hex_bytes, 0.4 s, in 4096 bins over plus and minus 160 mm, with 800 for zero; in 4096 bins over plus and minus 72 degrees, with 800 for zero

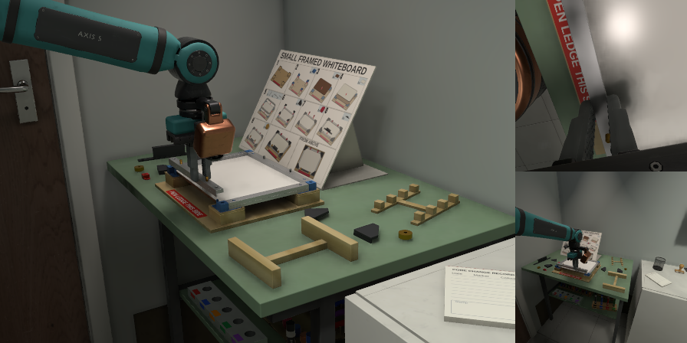R -131 382 1146, 0 100 0, 88 0 47, 15. Base. Camera 1258, -1 32 95, 100 5 0

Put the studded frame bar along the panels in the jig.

7FE800838800800800FED800800800
